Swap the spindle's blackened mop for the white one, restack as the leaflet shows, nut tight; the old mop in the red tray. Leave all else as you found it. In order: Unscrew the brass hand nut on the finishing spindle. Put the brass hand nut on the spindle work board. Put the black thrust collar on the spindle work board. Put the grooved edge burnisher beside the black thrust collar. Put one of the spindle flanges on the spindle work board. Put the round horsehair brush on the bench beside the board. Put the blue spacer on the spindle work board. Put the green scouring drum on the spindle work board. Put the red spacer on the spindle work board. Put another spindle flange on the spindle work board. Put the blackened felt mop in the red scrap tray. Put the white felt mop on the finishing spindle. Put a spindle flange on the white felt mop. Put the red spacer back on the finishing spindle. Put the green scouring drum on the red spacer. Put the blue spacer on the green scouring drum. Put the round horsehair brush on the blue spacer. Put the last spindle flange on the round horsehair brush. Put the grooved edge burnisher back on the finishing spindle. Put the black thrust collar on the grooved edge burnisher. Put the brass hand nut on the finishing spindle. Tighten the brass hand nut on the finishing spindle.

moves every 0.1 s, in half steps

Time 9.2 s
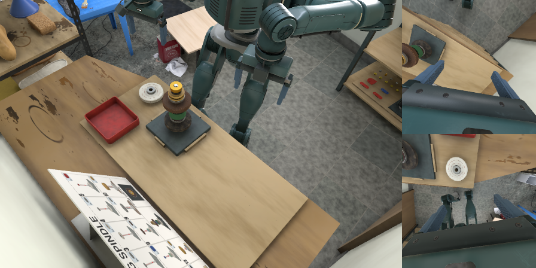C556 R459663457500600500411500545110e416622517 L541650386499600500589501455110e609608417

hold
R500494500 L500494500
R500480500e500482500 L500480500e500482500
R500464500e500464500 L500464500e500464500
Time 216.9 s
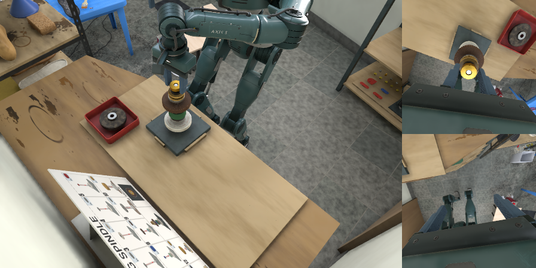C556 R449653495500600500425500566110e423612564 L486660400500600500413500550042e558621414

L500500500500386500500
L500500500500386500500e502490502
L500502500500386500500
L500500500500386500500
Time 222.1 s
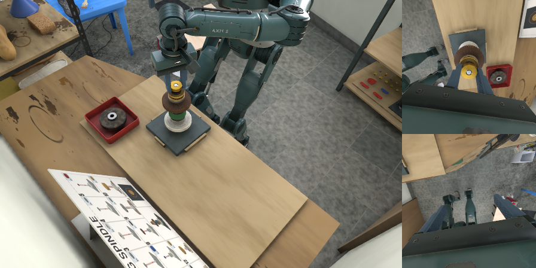C556 R449653495500600500425500566110e423612564 L486661400500600500408500460033e559619415

L500500500500616500500e498506498
L498500500500614500500
L498500500500614500500
L498500500500614500500e498504500
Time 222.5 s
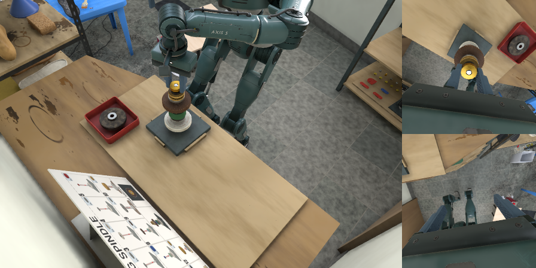C556 R449653495500600500425500566110e423612564 L486661400500600500414500551033e558621414

L500500500500608500500
L500500500500568500500
L500500500500526500500
hold
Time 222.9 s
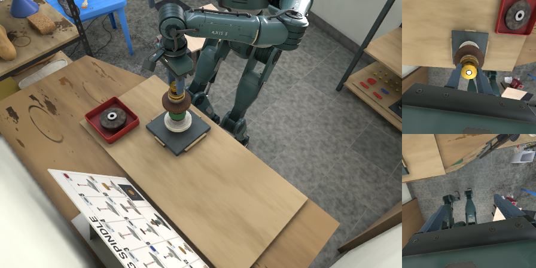C556 R449653495500600500425500566110e423612564 L486661400500600500442500581033e558621414

hold
L498500500500500500510
L498500500500500500509
L500500500
hold
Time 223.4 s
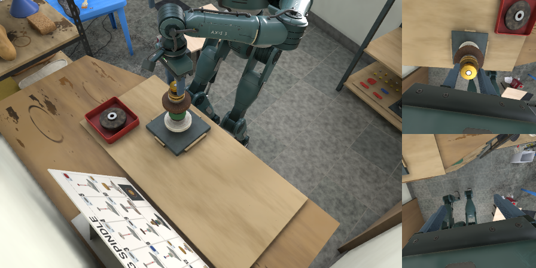C556 R449653495500600500425500566110e423612564 L485661400500600500442500581042e558621414

L500500500500492500500
L500500500500452500500
L500500500500412500500e502490502
L500500500500392500500
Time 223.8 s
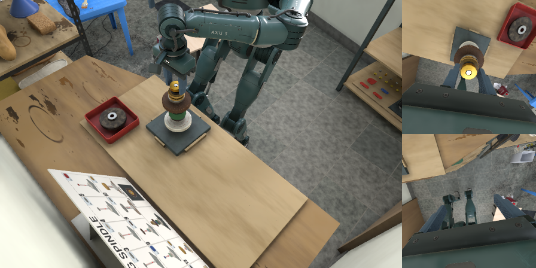C556 R449653495500600500425500566110e423612564 L485661400500600500425500566042e558621414

L500500500500386500500
L500500500500384500500e500492502
L500500500500386500500
L500498500500386500500
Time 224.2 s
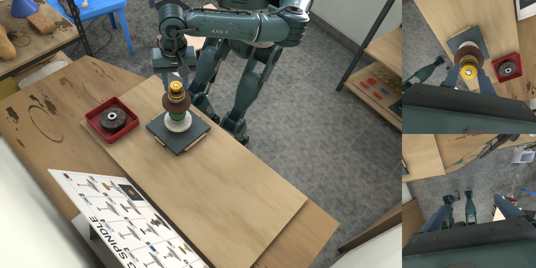C556 R449653495500600500425500566110e423612564 L485661400500600500402500478042e558619415

L500500500500386500500e500492502
L500502498500386500500
L500500500500386500500
L500500500500386500500e500490502
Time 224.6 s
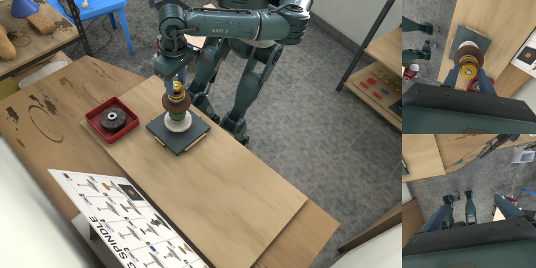C556 R449653495500600500425500566110e423612564 L485661400500600500451500413042e558618415

L500500500500386500500
L500500500500386500500
L502500500500386500500e500490502
L500500500500388500500
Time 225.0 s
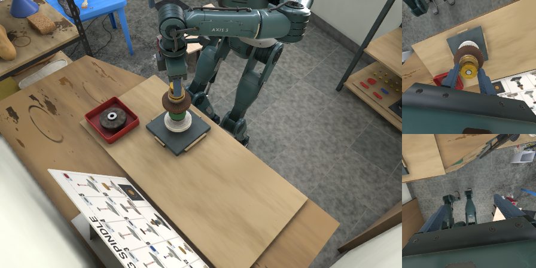C556 R449653495500600500425500566110e423612564 L486661400500600500532500405042e559616415

L500500500500388500500
L500500500500386500500e500490504
L500500500500384500500
L500498500500386500500e501484506
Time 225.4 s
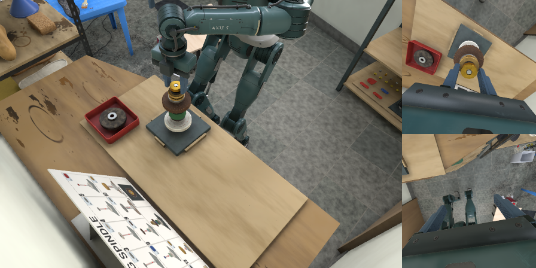C556 R449653495500600500425500566110e423612564 L485661400500600500587500451042e559614416

L500500500500386500500
L500500500500386502500
L500502500500386500500
L500500500500386500500e499486506
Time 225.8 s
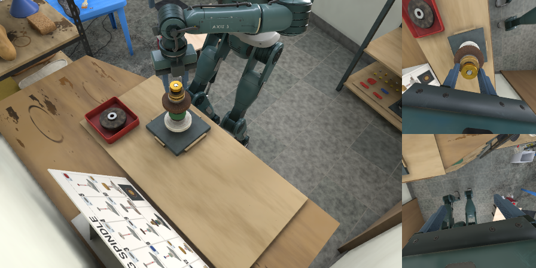C556 R449653495500600500425500566110e423612564 L485661400500600500595500531042e559612417

L500498500500386500500
L500498500500386500500
L500500500500394500500e499486506
L500500500500432500500
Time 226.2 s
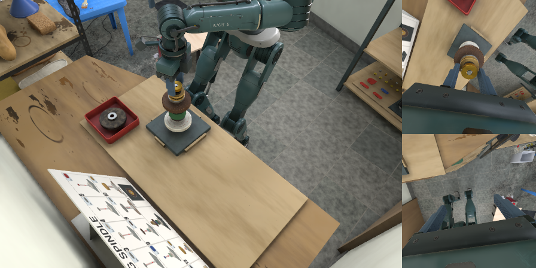C556 R449653495500600500425500566110e423612564 L485661400500600501540500591042e558609418

hold
hold
L500502500500500500487
hold
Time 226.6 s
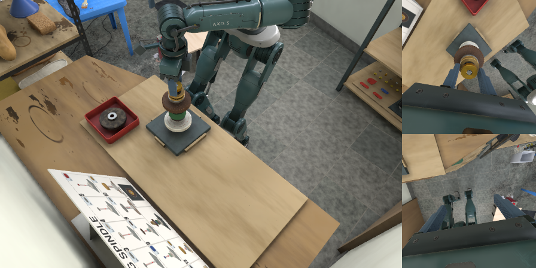C556 R449653495500600500425500566110e423612564 L485661400500600500521500598039e558609418

L500500500
hold
L500500498498508500500
L500500498500548500500
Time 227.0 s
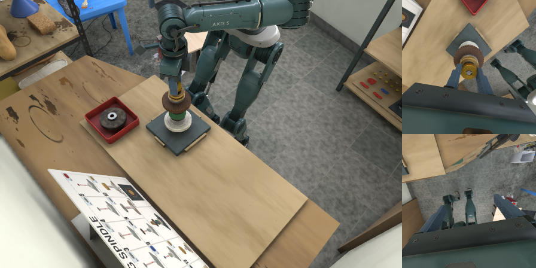C556 R449653495500600500425500566110e423612564 L485661400500600500521500598033e558609418

L500500498500590500500
L500500498500610500500e500510496
L500500498500612500500
L500500498500614500500
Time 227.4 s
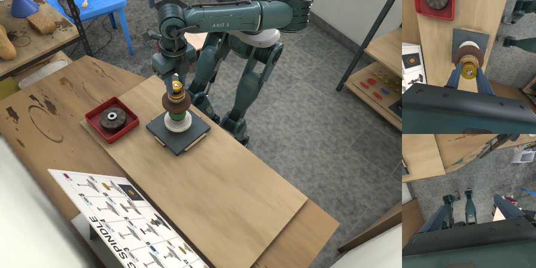C556 R449653495500600500425500566110e423612564 L486661400500600500575500566033e559611417

L500500498500614500500e500510496
L500500498500614500500
L500500498500614500500
L500500498500614500500e500508496
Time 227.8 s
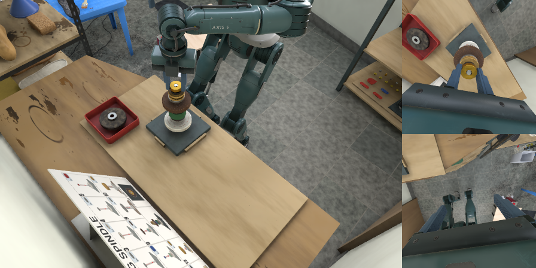C556 R449653495500600500425500566110e423612564 L486661400500600500598500478033e559614416

L500500498500614500500
L500500498500614500500
L500500498500614500500e498508498
L500500498500614500500
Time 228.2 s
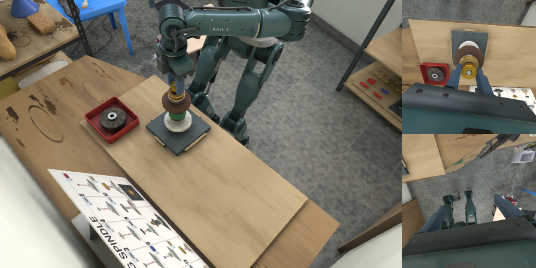C556 R449653495500600500425500566110e423612564 L486661400500600500549500413033e559616415

L500500498500616500500
L500500498500616500500e498508498
L500500498500614500500
L500500498500612500500e498502500
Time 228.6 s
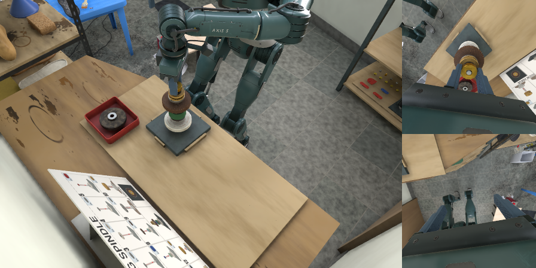C556 R449653495500600500425500566110e423612564 L486661400500600500467500406033e559618415

L500500498500614500500
L500500500500614500500
L498500500500614500500
L500500500500614500500e498500500
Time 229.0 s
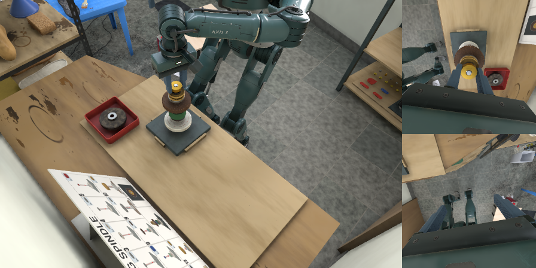C556 R449653495500600500425500566110e423612564 L486661400500600500408500460033e558620414

L500500500500616500500
L500500500500614500500
L500500500500614500500
L500500500500614500500e500502500
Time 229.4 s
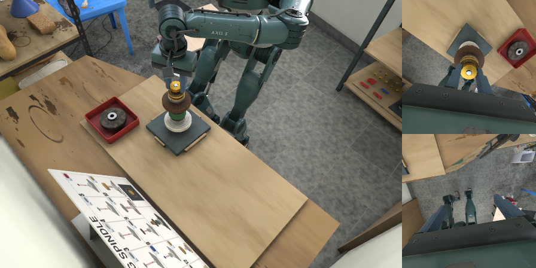C556 R449653495500600500425500566110e423612564 L486661400500600500409500542033e558621414

L500500500500606500500
L500500500500568500500
L500500500500526500500
hold
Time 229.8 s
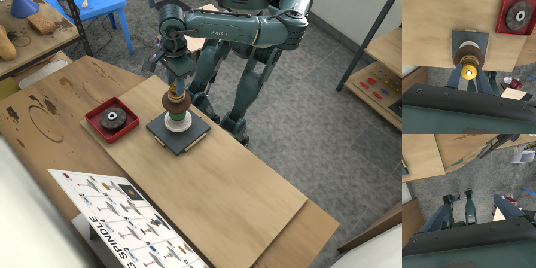C556 R449653495500600500425500566110e423612564 L486661400500600500441500581033e558621414

hold
L500500500500500500510
L500500500500500500509
hold
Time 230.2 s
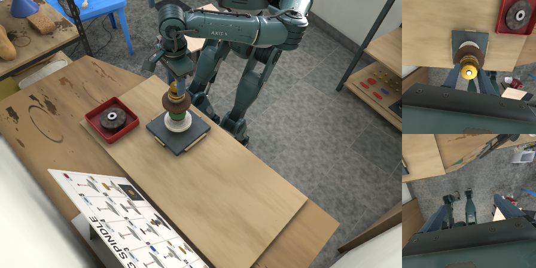C556 R449653495500600500425500566110e423612564 L486661400500600500442500581041e558621414

hold
L500500500500492500500
L500500500500454500500
L500500500500412500500e502496500
